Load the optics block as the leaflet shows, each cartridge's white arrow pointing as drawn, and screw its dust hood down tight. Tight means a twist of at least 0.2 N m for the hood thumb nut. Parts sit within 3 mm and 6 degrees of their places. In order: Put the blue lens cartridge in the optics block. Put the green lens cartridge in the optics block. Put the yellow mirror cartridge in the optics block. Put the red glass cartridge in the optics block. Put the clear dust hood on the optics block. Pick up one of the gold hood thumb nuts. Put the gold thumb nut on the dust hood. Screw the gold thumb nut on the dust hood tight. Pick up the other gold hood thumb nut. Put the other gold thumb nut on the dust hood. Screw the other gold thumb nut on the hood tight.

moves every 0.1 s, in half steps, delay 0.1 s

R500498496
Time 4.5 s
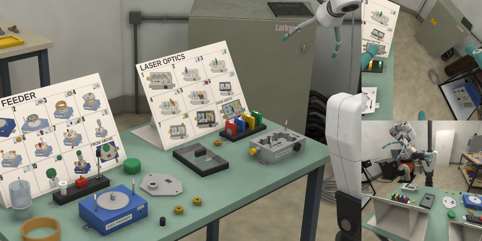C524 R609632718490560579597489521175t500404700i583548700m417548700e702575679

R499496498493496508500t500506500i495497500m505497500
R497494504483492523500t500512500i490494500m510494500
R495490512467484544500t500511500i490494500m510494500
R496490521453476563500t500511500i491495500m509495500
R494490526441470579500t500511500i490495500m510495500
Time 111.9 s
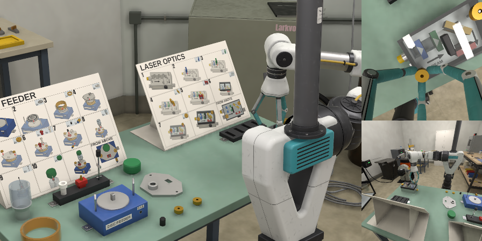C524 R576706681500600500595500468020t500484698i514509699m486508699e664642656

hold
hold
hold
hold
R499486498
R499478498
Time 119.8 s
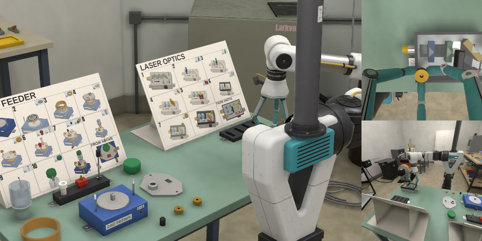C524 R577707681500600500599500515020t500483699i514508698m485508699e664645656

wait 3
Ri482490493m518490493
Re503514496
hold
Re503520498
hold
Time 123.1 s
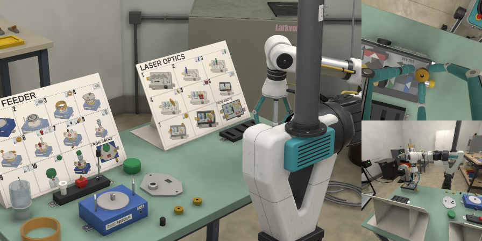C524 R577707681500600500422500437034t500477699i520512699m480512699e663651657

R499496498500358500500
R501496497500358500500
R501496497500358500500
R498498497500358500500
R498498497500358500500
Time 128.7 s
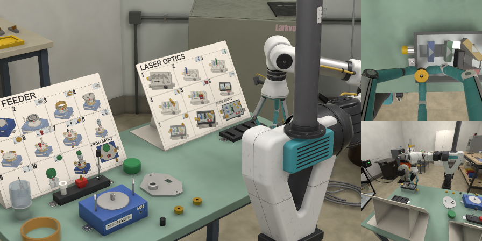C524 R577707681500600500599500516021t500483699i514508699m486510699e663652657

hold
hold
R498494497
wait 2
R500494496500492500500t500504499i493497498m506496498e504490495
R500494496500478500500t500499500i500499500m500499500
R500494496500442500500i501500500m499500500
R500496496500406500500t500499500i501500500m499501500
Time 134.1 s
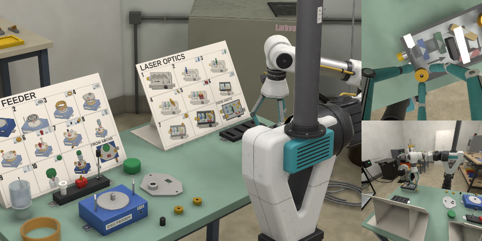C524 R576707681500600500598500481034t500477700i520512700m480512700e662653657

R500498496500488500500e481588499
R508502498
R508500498498498501500e498542492
R503498498e502516495
hold
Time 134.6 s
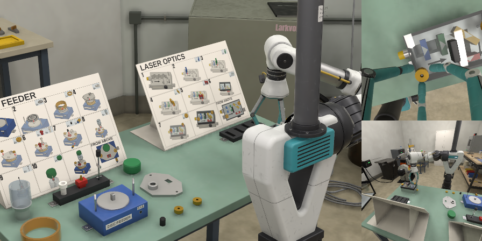C524 R576707681500600500599500488034t500477700i520512700m480512700e659665658

hold
Rt500502500i499500500m501499500
R498496497502508499500t500506500i495497500m505497500
R498498497502516499500t500506500e510484497
R498498497500528500500t500506500i495497500m505497500e516472496
R501496497500544500500t500502499i499499499m502499499e518462495
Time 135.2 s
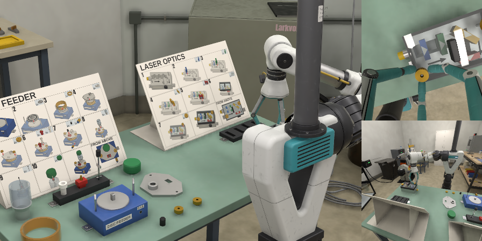C524 R576707681500600500599500484025t500482700i516509700m484510700e659666658

R501496497500576500500t500507497i492496497m508495497
R501496497500608500500t500512495i484492494m515490494e515474494
R501498497500632500500t500516494i480490492m518487492
R499496498502644499500t500515495i481491493
R498496497502648499500
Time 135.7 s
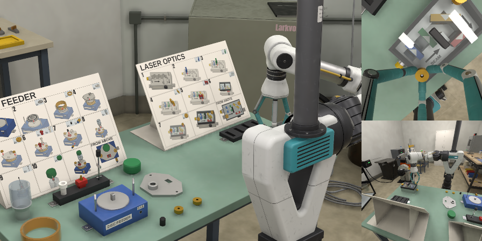C524 R576707681500600499569500428020t500485699i515507699m486509699e661661657

R498496497502648499500
R498496497500648500500
R498496497500648500500
R498496497500650500500
R498496497500650500500
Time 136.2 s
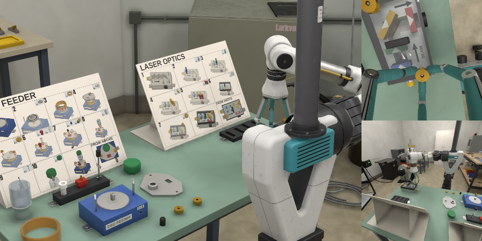C524 R577707681500600500484500401020t500485699i515508699m486509699e661661657

R498496497500648500500
R498496497500648500500
R498496497500648500500i480492493m516487493
R498496497500648500500
R498496497502648499500
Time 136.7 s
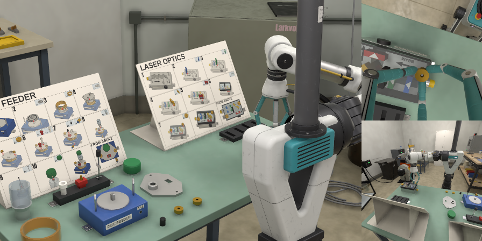C524 R577707681500600500407500464020t500484699i515507699m486509699e661660657

R496496497502650499500
R496496497500650500500
R497494499500650500500
R499494498500648500500
R499496498500648500500
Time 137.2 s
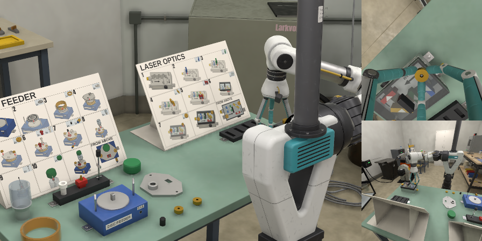C524 R577707681500600500421500562020t500484699i514508699m485508699e661660657

R499496498500648500500
R499496498500648500500
R499496498502648499500e507488496
R499494498502650499500
R499494498502650499500i482491493m518489492
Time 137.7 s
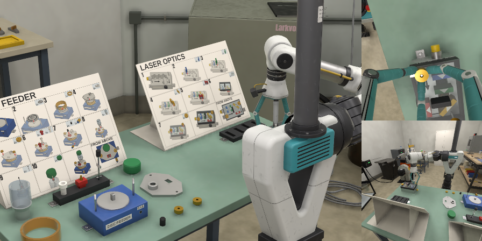C524 R576707681500600500522500598020t500484699i514508699m485508699e661659657

R499496498500650500500
R499496498500648500500
R499494498500640500500
R501494497500602500500
R501494497500558500500
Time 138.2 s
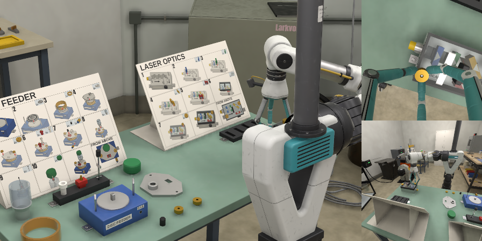C524 R576707681500600499591500541020t500484699i514508699m485508699e661659657

hold
hold
hold
hold
R498496497502492499500t500507498i491495497m509494497
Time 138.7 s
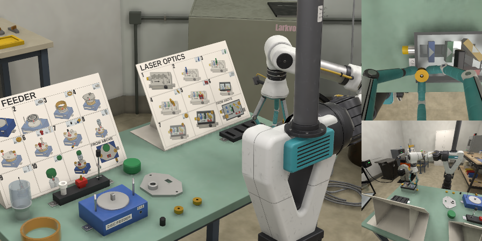C524 R576707681500600499599500517020t500484699i514508699m485508699e661659657

R498496497502480499500t500501500i500500501m500500501
R498496497500442500500t500499500i501501500m499501500
R500496496500406500500t500499500i501501500
R501496497500376500500t500498499i502500499m499501499
R501498497500364500500t500498499i502500499m499501499
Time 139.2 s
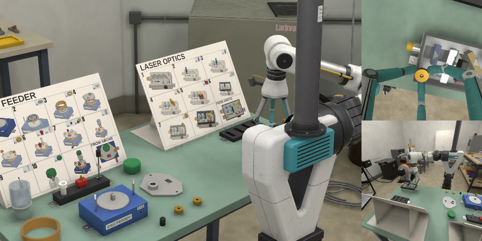C524 R576707681500600500583500556025t500481699i516510699m483509699e661659657

R499498498500360500500t500496500i503501500m497502500
R498498497500360500500t500498500m498501500
R498498497500358500500t500498500i502501500m499501500
R500496496500358500500t500499500m499501500
R500496496500358500500i501501500
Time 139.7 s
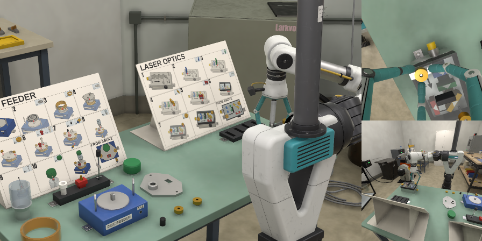C524 R576707681500600500509500600031t500478699i519511699m481511699e661660657

R499498498500358500500t500499501
R499498498500358500500
R499498498500358500500
R498496497500358500500
R498496497500358500500
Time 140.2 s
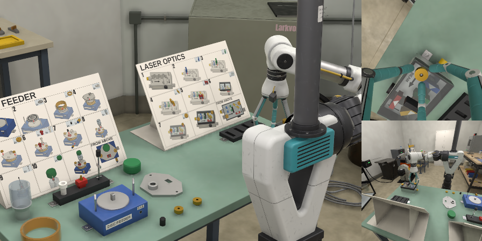C524 R576707682500600500416500554033t500477700i520511699m480512699e661660657

R498498497500358500500
R501498497500358500500
R501498497500358500500e507494496
R501496497502360499500
R498496497502360499500
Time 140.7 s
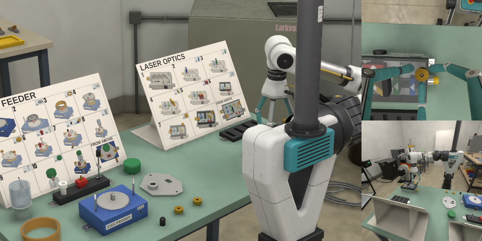C524 R577707681500600500405500469033t500477700i520511699m480512699e661660657

R498496497502358499500
R498498497500358500500
R498498497500358500500
R499498498500358500500
R499496498500358500500
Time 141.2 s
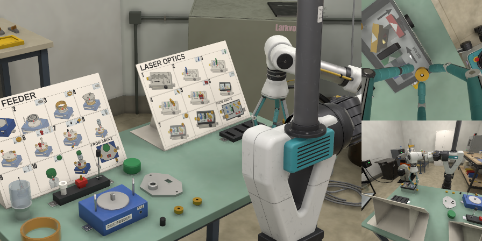C524 R576707681500600500483500401033t500477700i520511699m480512699e661661657

R501496497500358500500
R500498496500358500500
R500498496500358500500
R498498497500358500500
R498496497500358500500e505494497
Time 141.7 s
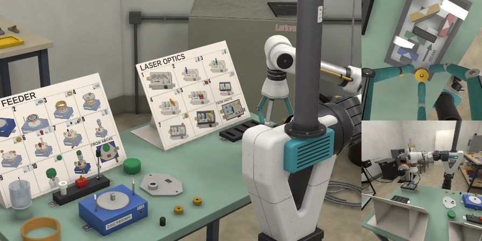C524 R577707681500600500573500432033t500477700i520511699m480512699e661661657

R499496498500366500500
R499496498500402500500
hold
hold
hold
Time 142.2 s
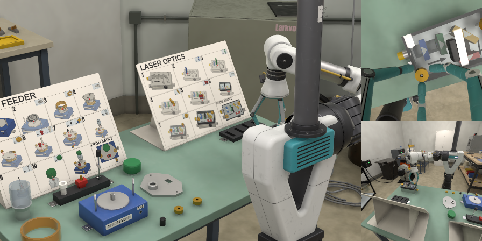C524 R577707682500600500599500487033t500477700i520511699m480512699e660661658

hold
hold
R498498497500508500500t500505500i497498501m504498501
R500498496500516500500m508495501
R500498496502530499500t500505500i496498500m504498500
R500498496502544499500t500505500i495497500
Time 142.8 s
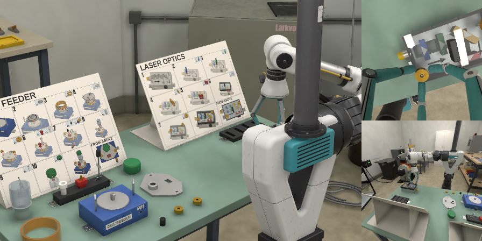C524 R576707681500600499598500482025t500481700i517510700m484509700e660661658

R499498498502572499500t500504499i495497498m506496498
R499498498501602502500t500507497i490495496m512492496
R499496498501624502500t500510496i486493494m515490494
R499496498501634502500
R499496498500636500500i487494495m514491495
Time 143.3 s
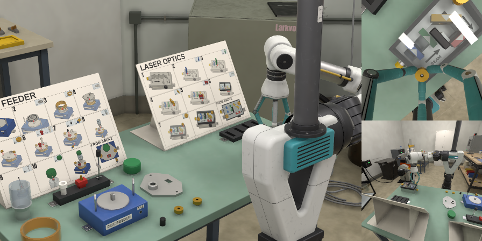C524 R576707681500600500571500430020t500484699i515508699m486509699e661661657

R499496498500638500500
R499496498500638500500i486494495m513490495
R499496498502638499500
R498496497502638499500
R498496497500638500500
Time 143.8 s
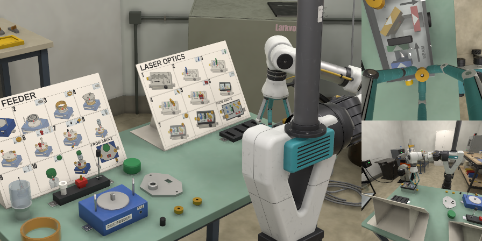C524 R576707681500600500493500400020t500484699i515508699m486509699e661661657

R498496497500638500500
R499496498500630500500
R499496498500596500500
Ri485496495m512490495
R498496497500522500500
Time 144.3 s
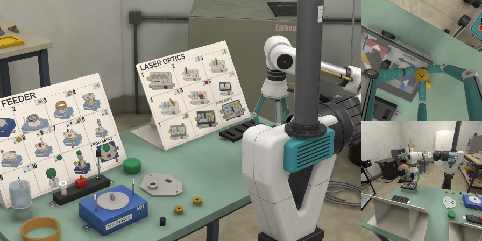C524 R576707681500600500417500444020t500484699i516507699m487509699e661661657

hold
Rt500511496i483495494m513489494
Rt500512496i481494493m515488493
R498496497500508500500t500521492i471488488m525482488
R498496497500522500500t500528489i462484482m533477482
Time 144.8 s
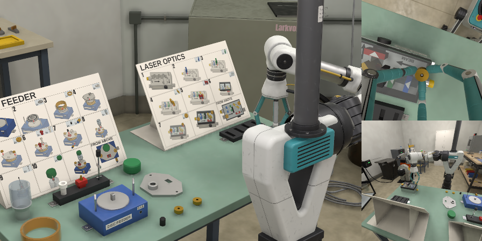C524 R576707681500600500412500453020t500484699i515507699m487508699e661661657

R498494497500536500500t500528488i462483481m534477481
R498494497500546500500
R498494497500548500500t500527489m534477482
R498494497502550499500i462484481m534476482
R498494497502550499500
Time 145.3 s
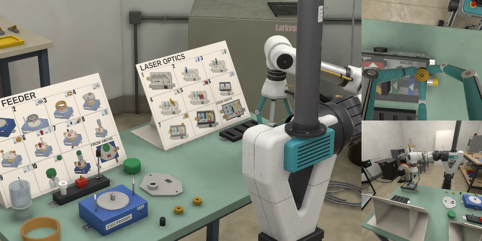C524 R577707681500600500402500479019t500485698i515507699m488509699e661661657

R498494497502550499500
R498494497500550500500
R498494497500550500500i460485481m532474482
R498494497500550500500i459487481m531473482
R498494497500550500500
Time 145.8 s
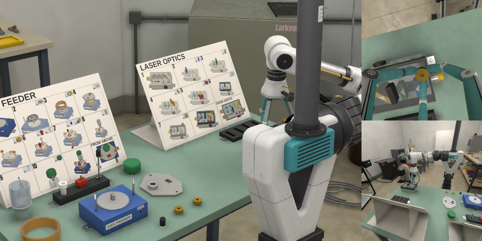C524 R577707682500600500401500510019t500484698i516506699m489510699e661661657

R498494497500550500500
R498494497500550500500i458489481m530472482
R497494495500544500500
R497494495500534500500i457490481m528470482
R497494495500526500500
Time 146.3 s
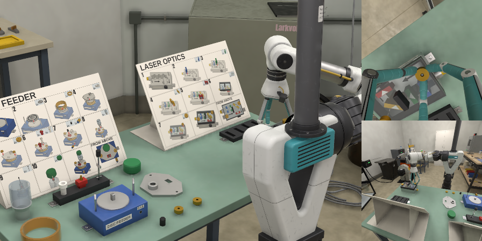C524 R577707682500600500410500543019t500484698i516505699m489510699e661661657

R497494495500522500500t501527489i457491481m528469482
R498496497500496500500
Rt501527489i456493480m527467482
hold
hold
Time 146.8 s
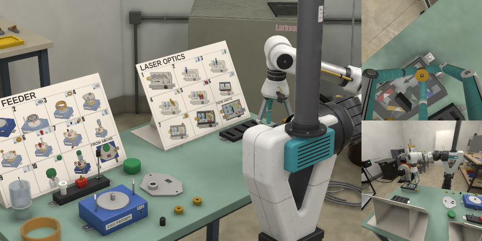C524 R577707681500600500410500544019t500484698i515506699m488510699e661661657

Rt501527489m529466481
Rt501519493i469492488m522477488
Rt500506498i490499497m506493497
R499494498t500499500i500501500m499500500
R499492498t500499500i500501500m498501500
R498484497t500499500i500502500m498500500
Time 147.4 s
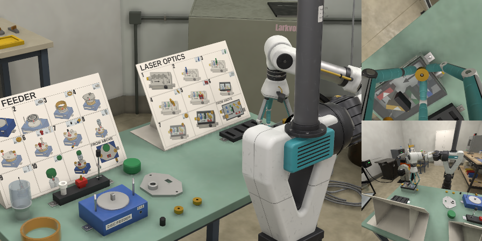C524 R577707682500600500410500544024t500482699i518506699m487512700e661661657

R499462498502502499500t500499500i500502500m498500500
R492436502505502502500t500494500i504504500m493503500e491478509
R475414516517500506500t500487501i510508500m488505500e485468515
R456404531529500511500t500483501i513510500m485507500e481466520
R438404546543500515500t500484501i513509500m485507500e470470524
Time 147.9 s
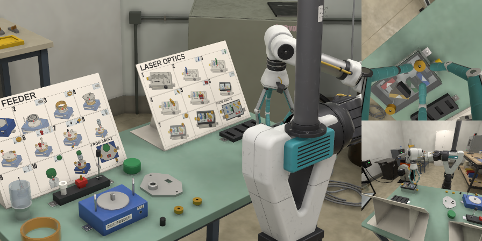C524 R573695685498600507410495544051t500467699i527515699m474517700e658657660

R431408552548500517500t500491500e468480525
R435422548545500516500e472488520
R448438538537500514500m499500500e480490513
R467462523e496492505
Re500494500
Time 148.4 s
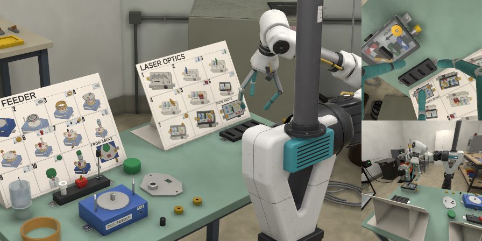C524 R561681696488593534412474540070t500458700i535520699m464521700e651654665

hold
hold
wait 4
R501498497
hold
hold
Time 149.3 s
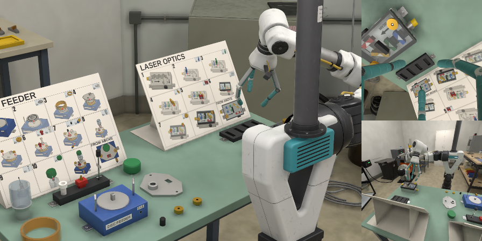C524 R561680696488593535412473540070t500458700i535520699m464521700e651654665

hold
hold
hold
hold
hold
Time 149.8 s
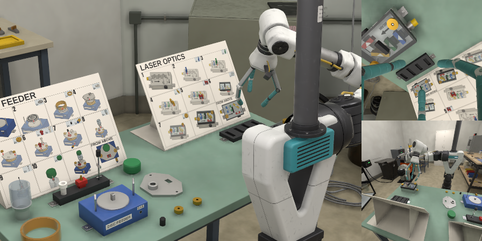C524 R561680696488593535412473540070t500458700i535520699m464521700e651654665

hold
hold
